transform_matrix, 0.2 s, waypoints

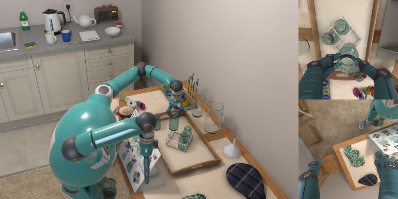R 283 -428 505, 0 0 -100, 0 100 0, 126, tips 0 -75 146, 12 74 147, -12 74 147. L 514 225 223, 2 1 -100, -96 -27 -2, 31, tips 0 24 144, 12 -24 146, -12 -24 146. Base. Camera 217 -1258 1454, 7 80 -59, 100 -7 2
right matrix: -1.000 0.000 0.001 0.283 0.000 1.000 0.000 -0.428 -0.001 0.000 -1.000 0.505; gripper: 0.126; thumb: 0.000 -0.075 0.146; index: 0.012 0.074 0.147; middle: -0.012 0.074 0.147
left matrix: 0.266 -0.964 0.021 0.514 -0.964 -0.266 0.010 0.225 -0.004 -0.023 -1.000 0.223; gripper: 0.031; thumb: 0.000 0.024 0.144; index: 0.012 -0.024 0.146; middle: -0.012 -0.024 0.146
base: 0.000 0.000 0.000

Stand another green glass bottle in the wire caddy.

right matrix: -1.000 0.001 0.002 0.283 0.001 1.000 0.000 -0.428 -0.002 0.000 -1.000 0.505
left matrix: 0.277 -0.960 0.025 0.510 -0.961 -0.277 0.006 0.193 0.001 -0.025 -1.000 0.223; gripper: 0.017; thumb: 0.000 0.011 0.141; index: 0.012 -0.011 0.143; middle: -0.012 -0.012 0.143
